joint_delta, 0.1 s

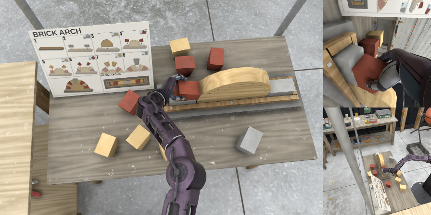R joints 98 38 -126 59 46 -67 37, 635 -455 890, -20 -77 -60, 97 -24 -1, 49, tips 14 10 104, 18 71 105, 4 71 105, -10 72 102, -23 66 92. Torso joints 567. Base. Camera 284 -253 1873, 30 -11 -95, -33 -94 0

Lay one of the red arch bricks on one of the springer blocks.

R501501499504498499502485t499534490i499480496m500489498r500495500l500500500 B500500500
